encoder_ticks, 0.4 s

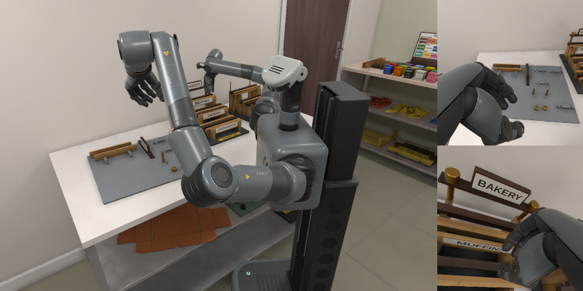R joints 92 134 -93 90 81 -77 58, 295 -775 210, 4 13 -99, 15 -98 -12, 19, tips 16 29 124, 25 65 125, 6 64 124, -14 64 121. L joints 100 55 -37 92 119 -90 47, 466 -4 448, -40 -34 -85, -76 64 10, 29, tips 17 -24 123, 26 -70 125, 6 -70 124, -15 -70 121. Torso joints 503. Base. Camera 320 835 728, -4 -88 -48, -100 6 -3
3097,3567,994,3072,2973,1166,2713,19,16,29,124,25,65,125,6,64,124,-14,64,121,3186,2679,1630,3092,3405,1028,2585,29,17,-24,123,26,-70,125,6,-70,124,-15,-70,121,503,0,0,2048

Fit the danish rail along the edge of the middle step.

3110,3568,986,3076,2965,1161,2716,19,16,29,124,25,64,125,6,64,124,-14,64,120,3182,2683,1632,3094,3406,1028,2583,29,17,-24,123,25,-69,125,6,-70,124,-14,-71,121,504,34,4,2194
